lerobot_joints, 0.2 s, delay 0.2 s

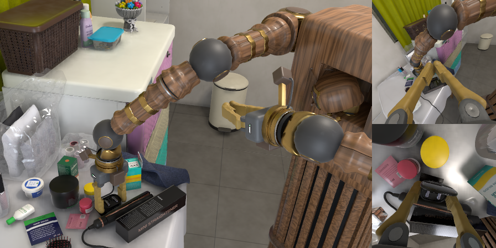R joints 93 -10 -36 63 57 -46 47, 555 -322 27, 0 0 -100, -100 -8 0, 52. L joints 90 37 92 109 -37 -28 -56, 420 -68 389, -8 -96 -26, -100 9 0, 0. Torso joints 440. Camera 915 387 759, -55 -65 -52, -79 61 7
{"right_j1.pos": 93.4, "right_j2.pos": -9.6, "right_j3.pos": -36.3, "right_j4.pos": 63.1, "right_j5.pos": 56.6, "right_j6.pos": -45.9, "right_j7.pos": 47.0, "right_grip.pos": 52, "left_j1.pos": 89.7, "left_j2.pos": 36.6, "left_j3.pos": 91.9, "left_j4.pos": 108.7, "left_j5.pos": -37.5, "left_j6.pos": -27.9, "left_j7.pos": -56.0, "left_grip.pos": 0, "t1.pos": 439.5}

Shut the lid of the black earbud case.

{"right_j1.pos": 98.7, "right_j2.pos": -10.7, "right_j3.pos": -36.2, "right_j4.pos": 67.7, "right_j5.pos": 55.7, "right_j6.pos": -47.5, "right_j7.pos": 46.0, "right_grip.pos": 40, "left_j1.pos": 89.7, "left_j2.pos": 36.6, "left_j3.pos": 91.8, "left_j4.pos": 108.7, "left_j5.pos": -37.5, "left_j6.pos": -27.9, "left_j7.pos": -56.0, "left_grip.pos": 0, "t1.pos": 439.6}
